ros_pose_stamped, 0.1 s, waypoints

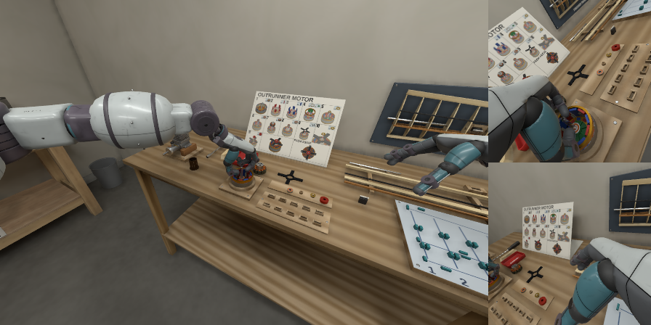R 773 -146 177, -18 65 -74, 97 26 -1, 119, tips 21 -14 152, 30 130 154, 6 130 155. L 720 306 49, -2 -1 -100, -86 50 2, 12, tips 24 -35 133, 26 -81 135, 9 -55 92. Base. Head 29 32. Camera 253 43 436, 74 40 -54, 48 -88 0
right_pose: {position: {x: 0.7732, y: -0.1459, z: 0.1771}, orientation: {x: -0.570, y: -0.737, z: -0.217, w: 0.291}}
right_gripper: {position: 0.1190}
right_thumb: {thumb_x: 0.0213, thumb_y: -0.0136, thumb_z: 0.1519}
right_index: {index_x: 0.0299, index_y: 0.1296, index_z: 0.1536}
right_middle: {middle_x: 0.0058, middle_y: 0.1303, middle_z: 0.1545}
left_pose: {position: {x: 0.7197, y: 0.3061, z: 0.0494}, orientation: {x: 0.499, y: -0.867, z: -0.002, w: 0.012}}
left_gripper: {position: 0.0121}
left_thumb: {thumb_x: 0.0238, thumb_y: -0.0353, thumb_z: 0.1335}
left_index: {index_x: 0.0259, index_y: -0.0810, index_z: 0.1351}
left_middle: {middle_x: 0.0088, middle_y: -0.0545, middle_z: 0.0917}
base: {forward: 0.0000, left: 0.0000, turn_left: 0.000}
head: {pan: 0.498, tilt: 0.567}

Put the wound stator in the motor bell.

right_pose: {position: {x: 0.7731, y: -0.1464, z: 0.1772}, orientation: {x: -0.573, y: -0.737, z: -0.216, w: 0.285}}
right_thumb: {thumb_x: 0.0212, thumb_y: -0.0135, thumb_z: 0.1519}
right_index: {index_x: 0.0300, index_y: 0.1295, index_z: 0.1536}
right_middle: {middle_x: 0.0057, middle_y: 0.1302, middle_z: 0.1545}
left_pose: {position: {x: 0.7243, y: 0.3052, z: 0.0811}, orientation: {x: 0.499, y: -0.867, z: -0.002, w: 0.012}}
left_gripper: {position: 0.0222}
left_thumb: {thumb_x: 0.0238, thumb_y: -0.0277, thumb_z: 0.1335}
left_index: {index_x: 0.0249, index_y: -0.0884, index_z: 0.1351}
left_middle: {middle_x: 0.0088, middle_y: -0.0545, middle_z: 0.0932}
base: {forward: -0.0001, left: 0.0004, turn_left: 0.000}
head: {pan: 0.482, tilt: 0.567}
